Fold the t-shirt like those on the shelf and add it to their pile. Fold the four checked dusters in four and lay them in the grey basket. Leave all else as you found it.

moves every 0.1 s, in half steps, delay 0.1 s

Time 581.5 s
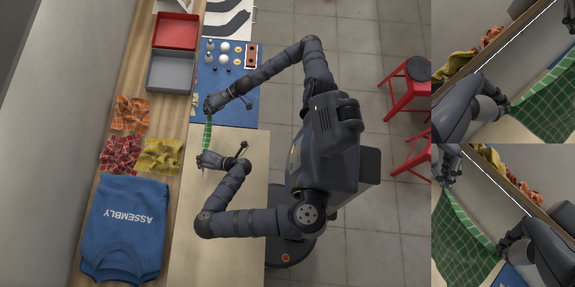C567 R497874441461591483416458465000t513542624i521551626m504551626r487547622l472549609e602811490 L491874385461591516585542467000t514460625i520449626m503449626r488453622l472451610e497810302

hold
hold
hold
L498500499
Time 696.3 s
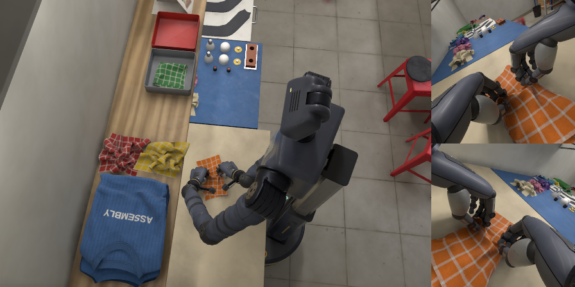C567 R511943391473596500450486586000t516550619i520561625m504557624r488559620l472557609e594864413 L493944387524596512490515402000t519452621i523440625m504445624r488443620l472444609e500851303

R499474502t501502499i501490497m500498499l500499500 L499474497500498500500r500502500l500501500
R499476502500498500500t501503499i500489497 L500476500i499521492m500506497l500501500
R500478500t500504499m500497499 L500478500500498500500
R500482500500498500500i499490497 L500482500r500502500
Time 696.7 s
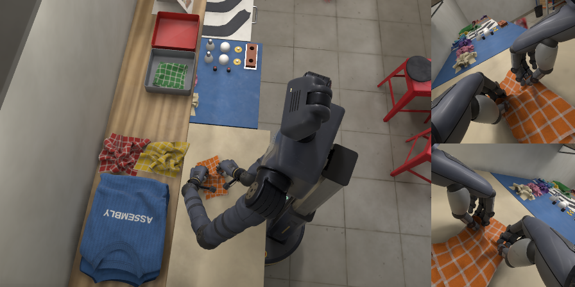C567 R511938392473596500449485585000t517549620i522561626m504557624r488560621l472556610e596864415 L493938387524596512491515401000t518452621i521439626m504446624r488445620l472445609e498849298

R499486502 L501486498500498500500t502477487i499522491m501506497l500501500
hold
Lm501506497r500502499
Rl500499500
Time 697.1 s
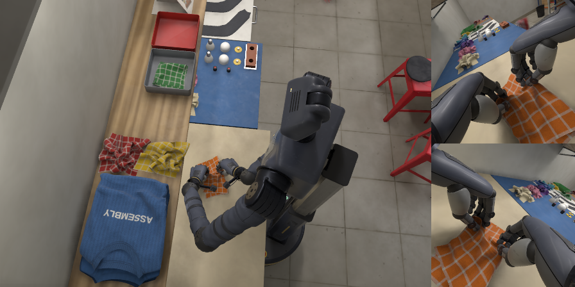C567 R511935392473596500448485584000t516549621i522560626m504557625r488560621l472556609e598864416 L493935387524596513493515401000t519453621i523440626m504447624r488447620l472446609e496847296

hold
R501498498 L500498500
R502488501500498500500 L502490501
R503478503501496498500 L503482503
R504470506501496498500 L503474503500498500500e480482489
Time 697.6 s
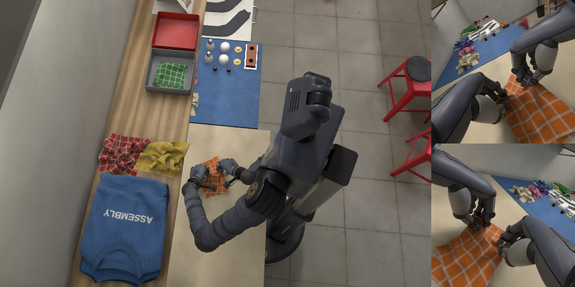C567 R511934392473596500448485584000t516549621i522560626m504557625r488560621l472555609e598864417 L493934387524596513493515401000t519453621i523440626m504447623r488448620l472446609e496847296

R504464508500496500500 L505468504499498502500
R504460508500494500500 L505464504499498502500
R504458508501494498500 L506462506500498500500
R504458508501494498500e510498520 L504460506500498500500
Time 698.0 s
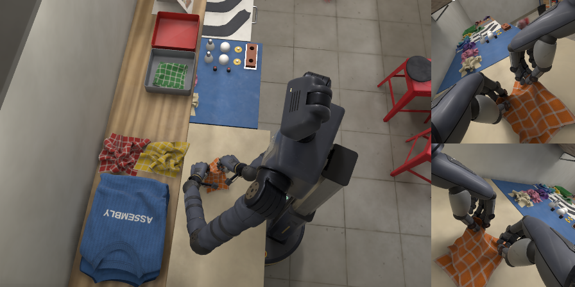C567 R512926393474596499445486582000t516549621i522560626m504557625r488560621l472555609e602863420 L494927388523597513494514401000t519453621i523440626m504448623r488448619l472446609e492842293

R504460506e510498520 L507462504500498500500
R504462508500496500500 L505464504499498502500
R504466506501496498500 L505468504
R502472505501496498500 L503476503
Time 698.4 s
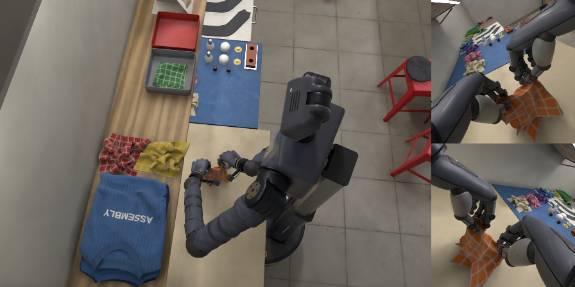C567 R513917394475597498441486580000t516549621i522560626m504557625r488560621l472555609e604863424 L495919389522597513495514401000t519453621i523440626m504448623r488448619l472446609e489838290

R501478503500496500500 L501484503500498500500
R501488503 L502490501
hold
L500500500
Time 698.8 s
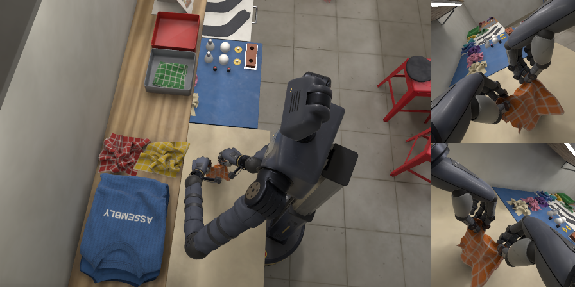C567 R514912395475597498439486578000t516549621i522560626m504557625r488560621l472555609e606863425 L496915390521597513496514401000t519453621i523440626m504448623r488448619l472446609e488837289

hold
hold
hold
hold
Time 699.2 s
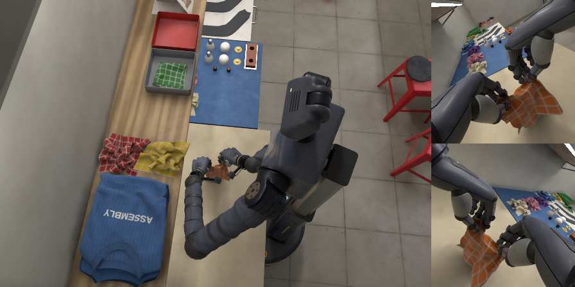C567 R514913395475597498439486578000t516549621i522560626m504557625r488560621l472555609e606863425 L496915390521597513496514401000t519453621i523440626m504448623r488448619l472446609e488837289

hold
hold
hold
hold
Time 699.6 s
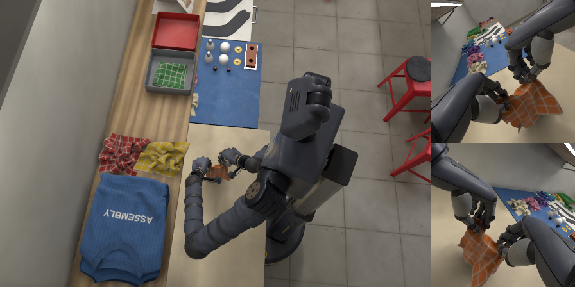C567 R514913395475597498439486578000t516549621i522560626m504557625r488560621l472555609e606863425 L496915390521597513496514401000t519453621i523440626m504448623r488448619l472446609e488837289

hold
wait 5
R502490507500498500500 L502492505501498498500
R503480516500494500500 L506484513501494496500
R507474522500492500500 L509478518500492494500
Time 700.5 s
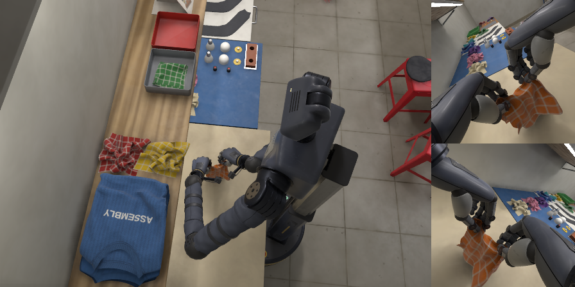C567 R514912396475597498439486578000t516549621i522560626m504557625r488560621l472555609e606862426 L496914390522597513497514401000t519453621i523440626m504448623r488448619l472446609e488837289

R507470523500492500500 L510474520501490492500
R508468526500492500500 L511472523503490491500
R507466528500490500500 L511474523503490491500
R507470528500490500500e508488545 L511478523505488491500
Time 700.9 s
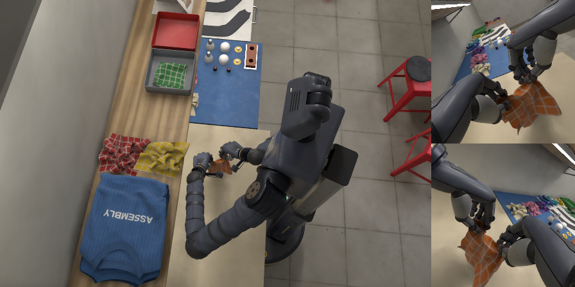C567 R515905401475597496434486574000t516549621i522560626m504557625r488560621l472555609e609861432 L498909394526595516505515401000t519453621i523440626m504448623r488448619l472446609e489838289

R505474529500490500500 L513482523505488491500
R506478532500488500500 L512486525503488491500
R508480532500488500500 L512490527503488491500
R509482535500488500500 L514492528505486491500
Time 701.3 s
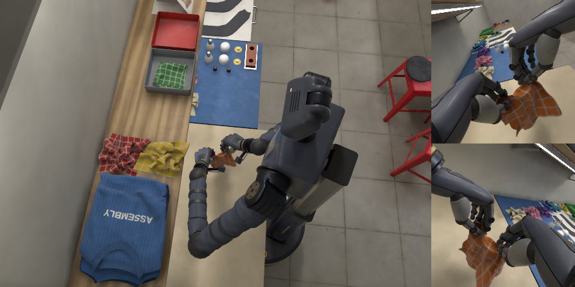C567 R517899407476597494428486568000t516549621i522560626m504557625r488560621l472555609e611858442 L501905400531592522515518403000t519453621i523440626m504448623r488448619l472446609e491840290

R509484537500488500500 L516494529506486489500
R508484539500486500500 L517494531508484490500
R510484539500486500500 L516494533508484490500
R512484540500486500500 L516494533508484490500
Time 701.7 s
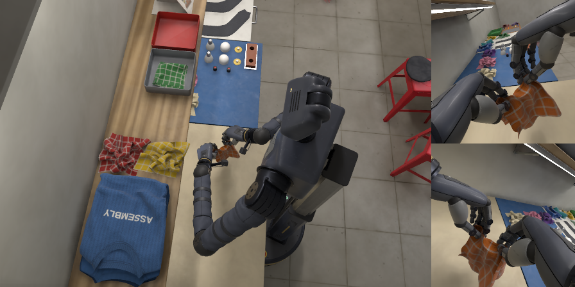C567 R519896415477597492422486561000t516549621i522560626m504557625r488560621l472555609e615853453 L504903407536589529527520406000t519453621i523440626m504448623r488448619l472446609e496846293

R510486539500486500500e509460560 L517496531508484490500
R509488537500486500500e507458560 L518496529508486490500
R509488537500486500500 L516496529507488492500
R508488532500488500500 L512498525507488492500
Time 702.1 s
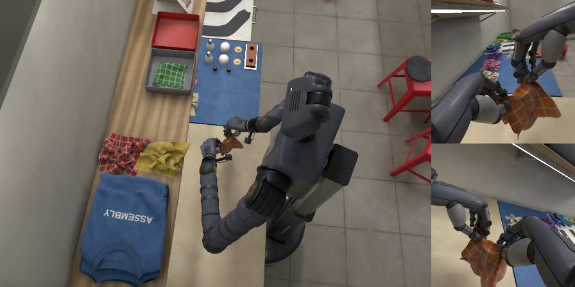C567 R521893424478597489416486552000t516549621i522560626m504557625r488560621l472555609e617844466 L508901414539584539539523411000t519452621i523440626m504448623r488448619l472446609e504852296

R507490528500490500500 L511498523506488494500
R505492523499492502500 L511498518506490496500
R505494516499494502500 L508498513505494498500
R503496510 L502500505503498499500
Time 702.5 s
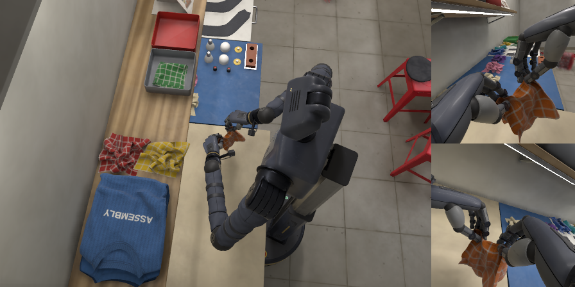C567 R523891430478597488412486545000t516549621i522560626m504557625r488560621l472555609e619837474 L511901420540580546548525416000t519452621i523440626m504448623r488448619l472446609e512856299

L500500500
Ri499489496
hold
hold
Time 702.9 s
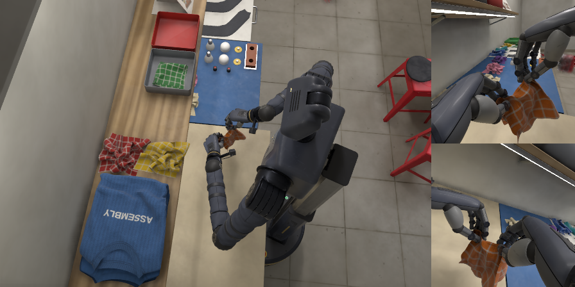C567 R523890431478597487411486544000t516549621i522560626m504557625r488560621l472555609e620835475 L511900420540579547549525416000t519452621i523440626m504448623r488448619l472446609e513856299

hold
hold
hold
Lt500478488i496521492r500499501
Lt498490495i497512496m500498500r499493502l499494501
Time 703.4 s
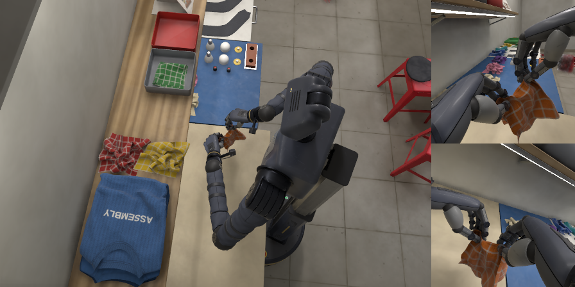C567 R523890431478597487411486544000t516549621i522560626m504557625r488560621l472555609e620835475 L511900420540579547549525416000t519452621i523440626m504448623r488448620l472446609e513856299

Lt497513502i498497499m500486502r499486502l499485501
Rt501508496i499488495m500496498r500499500 Lt497527503i501488499m500481502r500483501l500479500
Rt501512495i499486495m501495498 Lt497530503i500486499m500482501l501484499
Rt500505498i499490497m501497499 Lt498521502m500488500r500489500l501490499
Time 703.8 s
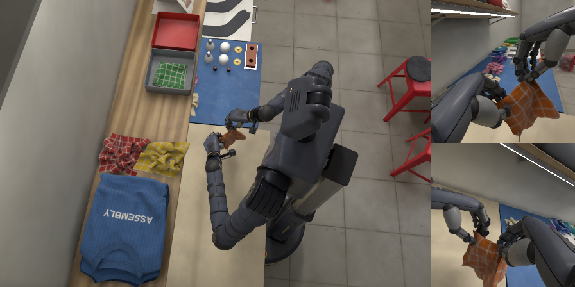C567 R523890431478597487411486544000t516549621i522560626m504557625r488560621l472555609e620835475 L511901420540579547549525416020t516468623i521434625m504433625r488434622l471430610e513856299

Lt500508500i500495500m500495500l501496499
Lt500501500i500499500
Ri499489496
hold
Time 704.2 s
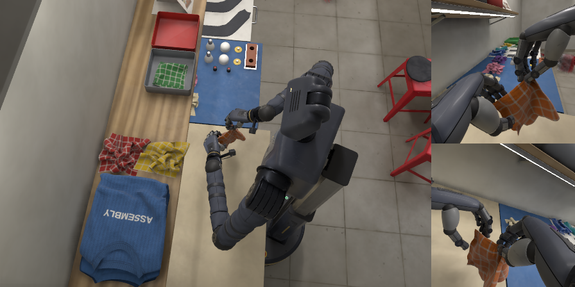C567 R523890431478597487411486544000t516549621i522560626m504557625r488559621l472555609e620835475 L511901420540579547549525416041t515481624i521425625m504426625r487425622l473423609e513856299

hold
Rt500506498
hold
hold
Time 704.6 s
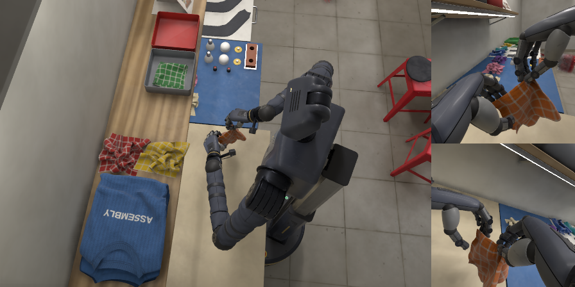C567 R523890431478597487411486544000t516549621i522560626m504557625r488559621l472555609e620835475 L511901420540579547549525416040t515481624i521425625m504426625r487425622l473423609e513856299

hold
Rm500496498
hold
hold
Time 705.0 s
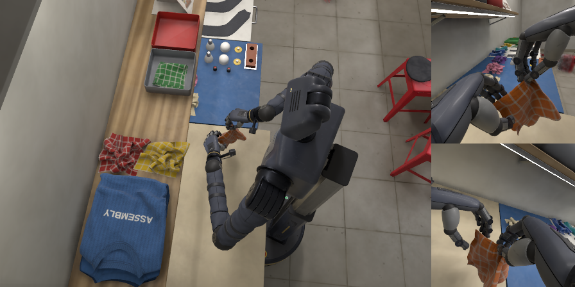C567 R523890431478597487411486544000t516549621i522560626m504557625r488559621l472555609e620835475 L511900420540579547549525416040t515481624i521425625m504426625r487425622l473423609e513856299

hold
hold
hold
hold
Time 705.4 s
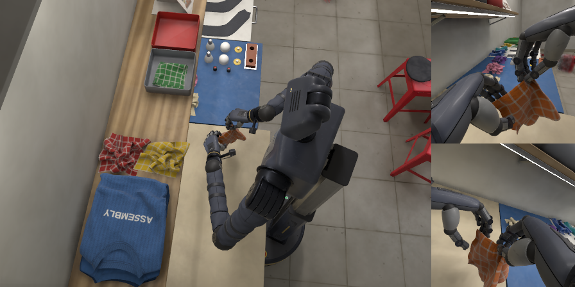C567 R523890431478597487411486544000t516549621i522560626m504557625r488559621l472555609e620835475 L511900420540579547549525416040t515481624i521425625m504426625r487425622l473423609e513856299

hold
hold
L489502490500498494500t500498500i500503500m500502500r500502500l500502500
L475504481501498490500t500493500m500501500
L463506473503500486500t500498500i500502500m500502500
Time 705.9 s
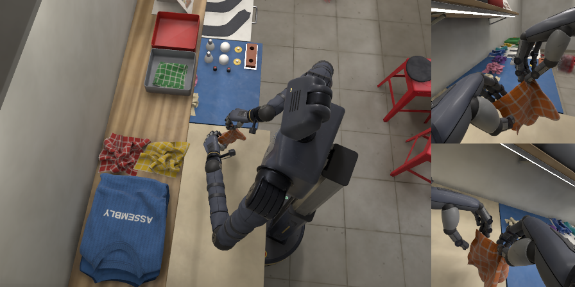C567 R523890431478597487411486544000t516549621i522560626m504557625r488559621l472555609e620835475 L511901420541578547549524417040t515481624i521426625m504426625r487425622l473424609e512856298

L461508472501500484500t500492499i500503500m500502500r500505500l500505500
L463508477501498484500t500502500i500500501m500501500r500501500l500501500
L470510483501498484500t500501500r500501500l500502500e441462499
L476514490501496484500t500500501i500501500r500504500l500504500e475486504
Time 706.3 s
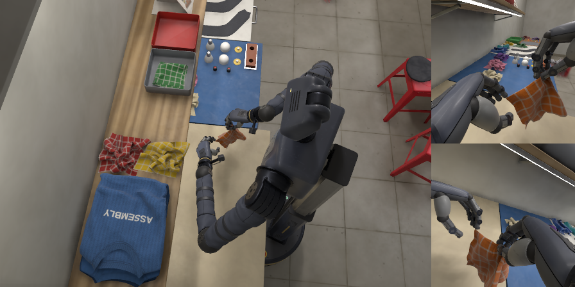C567 R523890431478597487411486544000t516549621i522560626m504557625r488559621l472555609e620835475 L503902414549572549553520417031t515474624i521429625m504428625r487430622l473428609e497847296

L483518501502494482500t500502501r500501500l500501500e523518508
L490528505505496480500t500497500i500504499m500501500l500499500e556540515
L490536505507496479500t500501500i500501500m500502500r500498500e562546523
L491540508507494479500e557540532
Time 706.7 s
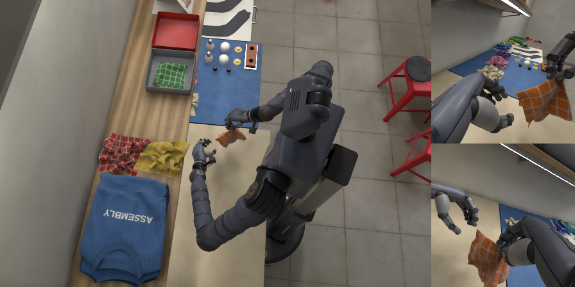C567 R523890431478597487411486544000t516549621i522560626m504557625r488559621l472555609e620835475 L499906414557564551557514419032t515476624i521430625m504428625r487431622l472429609e500850297

L490544509507492479500t500501500i500499500e550532540
L492544510506492481500
L493542508506494483500
L496536507505494485500
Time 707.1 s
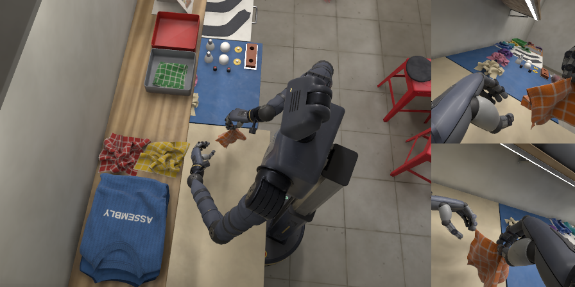C567 R523890431478597487411486544000t516549621i522560626m504557625r488559621l472555609e620835475 L497915416563552558563508423031t515477624i521431625m504430625r487430622l472427609e511857306

L496528505504494489500
L497516503502498494500
L499506502501500498500
hold
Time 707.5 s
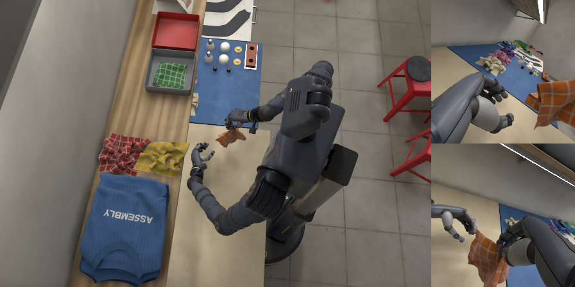C567 R523890431478597487411486544000t516549621i522560626m504557625r488559621l472555609e620835475 L497921417566544561566505425031t515476624i521430625m504430625r487430622l472427609e515859314

hold
hold
hold
hold
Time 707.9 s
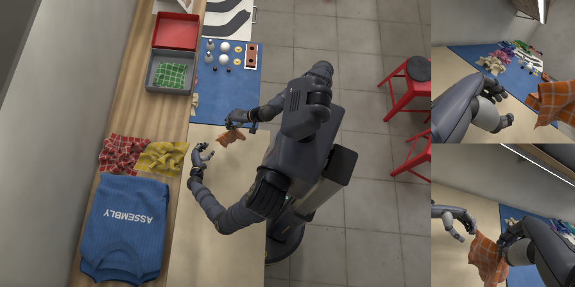C567 R523890431478597487411486544000t516549621i522560626m504557625r488559621l472555609e620835475 L496921417566544561566505425031t515476624i521430625m504430625r487430622l472427609e515859314

hold
hold
R500500500501492498500 L500498500500502500500t500499500m500499500r500503500l500503500
R500500500500484500500 L500496500501504498500t501491498i500504499m500502499
R499500502500478500500 L500496500499506497500t500497500i500502500m500503500
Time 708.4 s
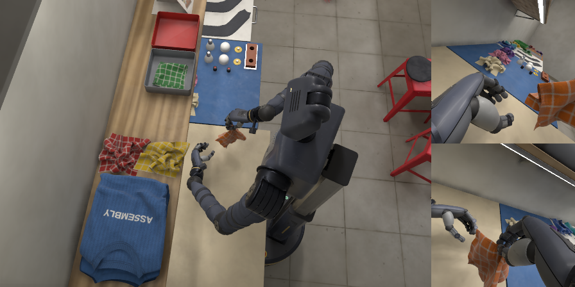C567 R523890431479597487410486542000t516549621i522560626m504557625r488559621l472555609e619834476 L497921417566544561566505425031t515476624i521430625m504430625r487430622l472428609e514859314

R499500502500476500500 L502498501499506496500t501491498i500504499m500502500
R499500502500472500500 L502498501499508496500t501482495i500509498m500505499
R500500500500470500500 L502496501499508496500t500499500i500500501m500500501
R500500500500468500500 L502496501501508498500t500493499i500504500m500503500
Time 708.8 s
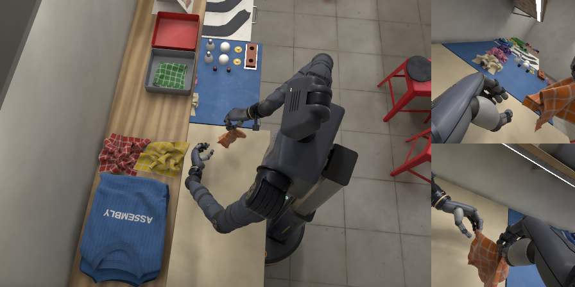C567 R523890431482597483404486525000t516549621i522560626m504557625r488559621l472555609e618828481 L497920417570542557562503422017t516466622i521436624m504433624r487432622l472430609e512858315

R500500500500468500500 L504498499501508498500t499513503i500495501m500499501
R497498501500468500500t501508497i499488496 L508496503499508496500t499509502
R497498501500468500500t501506497i499489496 L509494503499508496500i500496501
R500500500498468499500l501499500 L515496505501508498500
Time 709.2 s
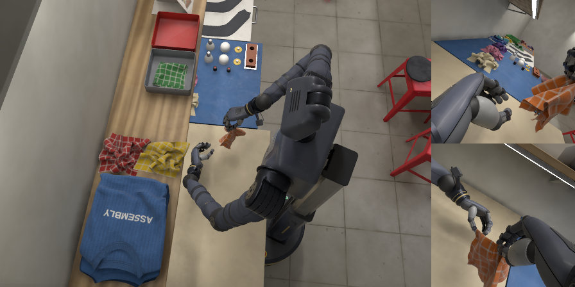C567 R523890431486597480401486501000t516549621i522560626m504557625r488559621l472555609e615821487 L498919417575540553557501418020t515469623i521435625m504434625r487433622l472430609e510858317

R500500500498470499500 L519498506501508498500
R500498500500474500500t501510496i498487496m500495498 L522496510501508498500
R499500502500478500500t501506498i498489497m500496499 L520496509501506498500
R500500500500482500500 L516496508501506498500
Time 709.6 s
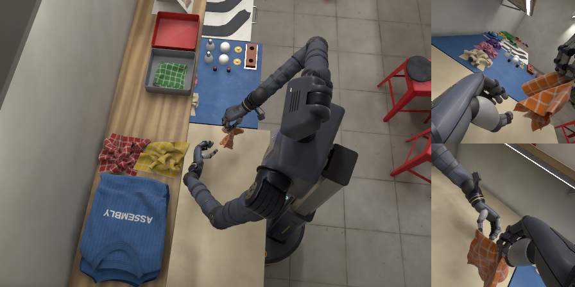C567 R523890431491597477403486478000t516549621i522559626m504557625r488559621l473554609e609815492 L502919419578539548552501415025t515473624i521433625m504434625r487433622l472430609e510858319

R500498500500486500500t501507497i499489496 L513498505
R500500500500492500500 L506498502501502498500
Rt501508497l500499500
L500500500
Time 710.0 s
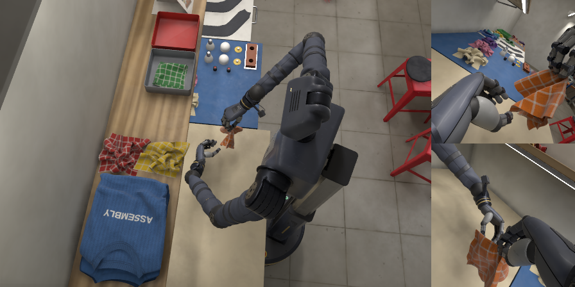C567 R523890432494597476406486468000t516548621i521559626m504556625r488559621l473554609e606812495 L505918420580537546550500413025t515473624i521433625m504434625r487433622l472430609e510858320

hold
hold
hold
hold
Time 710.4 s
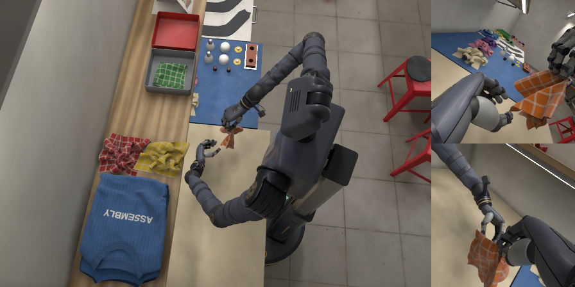C567 R523890431494597476406486468000t516548621i521559626m504557626r488559621l473553609e606812495 L505918420581537546550500413025t515473624i521433625m504434625r487433622l472430609e510858320

hold
hold
L504504501
L509508503
L511510504
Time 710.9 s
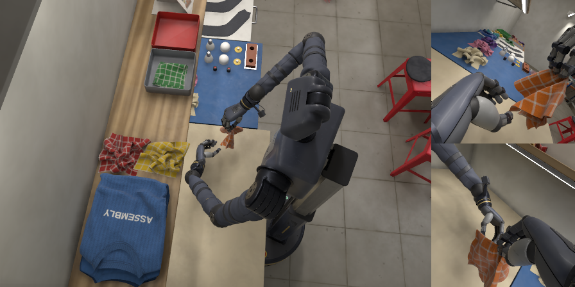C567 R523890431494597476406486468000t516548621i521559626m504557626r488559621l473553609e606812494 L506919420581537546550500413025t515473624i521433625m504434625r487433622l472430609e510858321

L511512504
L513510505
L514508507
L514506507
